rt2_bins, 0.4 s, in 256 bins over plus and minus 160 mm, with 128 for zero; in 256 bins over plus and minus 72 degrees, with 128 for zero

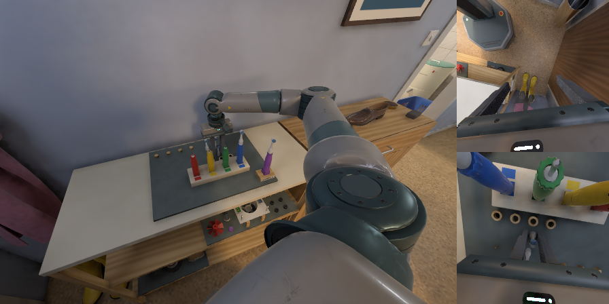R 566 -429 26, 0 0 -100, 39 92 0, 28. L 470 479 257, 0 0 -100, 0 100 0, 128. Base. Head -44 44. Camera 113 -57 598, 51 -50 -70, -70 -72 0

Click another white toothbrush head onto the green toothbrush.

0 128 128 134 128 128 128 255 128 128 128 128 128 128 0 128 128 128 128 128
